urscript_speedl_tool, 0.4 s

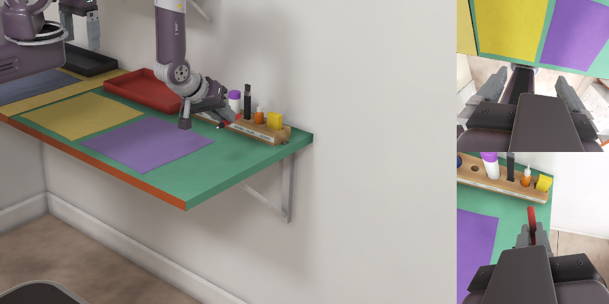R -3 659 1532, 54 71 46, 84 -37 -41, 15. L -371 513 1681, 0 100 0, 75 0 -66, 94. Base. Camera 767, 0 44 90, 100 0 0

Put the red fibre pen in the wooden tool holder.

speedl(in_tool([0.082, -0.033, -0.016, 0.14, 0.09, -1.25]), a=5) # right
rq_move(255) # right
speedl(in_tool([0.000, 0.000, 0.000, 0.00, 0.00, 0.00]), a=5) # left
rq_move(0) # left
set_base([0.000, 0.000, 0.000])
